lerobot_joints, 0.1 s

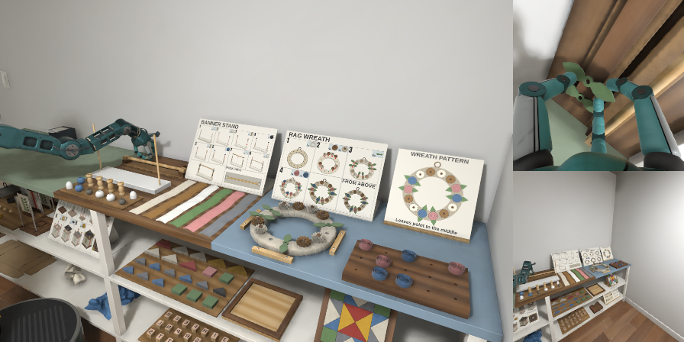R joints -16 56 51 18 -49 160, 744 233 906, 29 17 -94, -79 -50 -34, 44, tips 0 -47 153, 20 12 154, -19 11 154. Torso joints 586. Base. Camera 289 -1561 1535, 50 78 -38, 84 -54 0
{"j1.pos": -16.2, "j2.pos": 55.7, "j3.pos": 51.2, "j4.pos": 17.7, "j5.pos": -49.3, "j6.pos": 159.5, "grip.pos": 30, "thumb_x.pos": 0.0, "thumb_y.pos": -46.7, "thumb_z.pos": 152.9, "index_x.pos": 20.1, "index_y.pos": 11.6, "index_z.pos": 154.3, "middle_x.pos": -18.7, "middle_y.pos": 10.8, "middle_z.pos": 154.3, "t1.pos": 585.5, "forward.pos": 0.0, "left.pos": 0.0, "turn_left.pos": 0.0}

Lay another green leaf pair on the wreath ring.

{"j1.pos": -14.9, "j2.pos": 59.4, "j3.pos": 51.7, "j4.pos": 23.3, "j5.pos": -56.0, "j6.pos": 153.9, "grip.pos": 20, "thumb_x.pos": 0.0, "thumb_y.pos": -46.8, "thumb_z.pos": 152.9, "index_x.pos": 15.1, "index_y.pos": 8.2, "index_z.pos": 152.4, "middle_x.pos": -13.5, "middle_y.pos": 8.3, "middle_z.pos": 152.2, "t1.pos": 585.5, "forward.pos": 0.0, "left.pos": 0.0, "turn_left.pos": 0.0}
